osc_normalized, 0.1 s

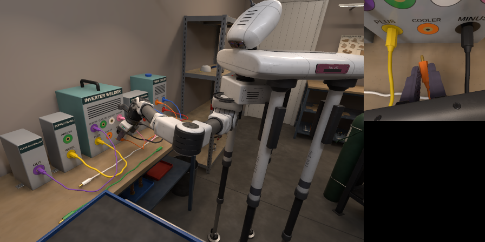R 731 -125 91, 50 -26 -82, -45 -89 1, 14. Base. Camera 610 783 558, -19 -90 -39, -98 19 3

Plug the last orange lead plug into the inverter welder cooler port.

[0.044, -0.038, -0.008, 0.002, 0.001, -0.099, 1.00, 0.000, 0.000, 0.000]
